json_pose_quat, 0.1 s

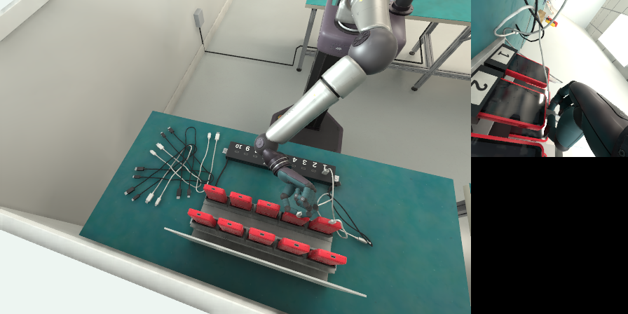R 778 -56 152, 99 11 -12, -8 97 24, 0, tips 14 37 104, 18 56 109, 7 45 63, -10 43 56, -22 42 51. Base. Camera 930 -154 754, -42 -18 -89, -29 95 -6
{"arm": {"position": [0.778, -0.056, 0.152], "rotation": [0.654, 0.048, 0.746, 0.119], "gripper": 0.000, "thumb": [0.014, 0.037, 0.104], "index": [0.018, 0.056, 0.109], "middle": [0.007, 0.045, 0.063], "ring": [-0.010, 0.043, 0.056], "little": [-0.022, 0.042, 0.051]}, "base": [0.000, 0.000, 0.000]}

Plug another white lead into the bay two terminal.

{"arm": {"position": [0.779, -0.057, 0.146], "rotation": [0.627, 0.044, 0.768, 0.121], "thumb": [0.020, 0.053, 0.095], "index": [0.024, 0.036, 0.095], "middle": [0.007, 0.046, 0.063]}}
